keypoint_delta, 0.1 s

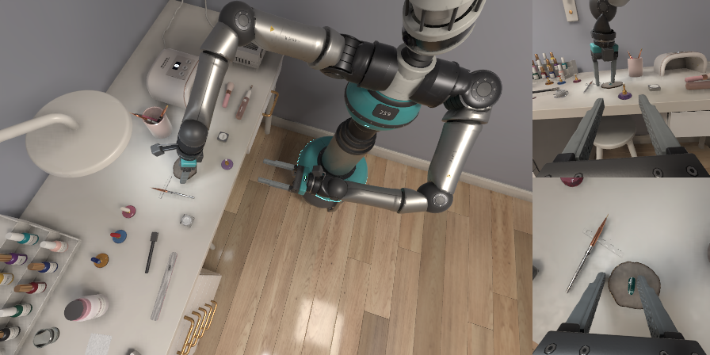R -230 765 310, -35 94 -8, -18 1 98, 50. L 31 738 308, -97 1 25, 25 0 97, 54. Camera 785, 5 93 36, 100 -5 0

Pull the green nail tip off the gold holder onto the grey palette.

R508487503499499499498499499 L500500500
